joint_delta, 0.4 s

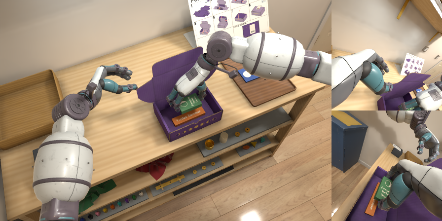R joints 81 24 -69 81 89 -65 -43, 725 76 924, 1 1 -100, -2 100 1, 81, tips 21 6 154, 30 107 155, 5 107 155. L joints 62 54 -43 85 107 -41 23, 817 263 1049, -1 -86 -50, -100 0 2, 40, tips 21 -28 153, 30 -88 155, 6 -88 155. Torso joints 514. Base. Camera 187 352 1808, 51 -17 -84, -39 -92 -5

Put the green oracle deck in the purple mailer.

R462488497461488523451485t499515500i500491500m500493499 L500501500501500500500499t500500500i500500500m500501500 B500500500
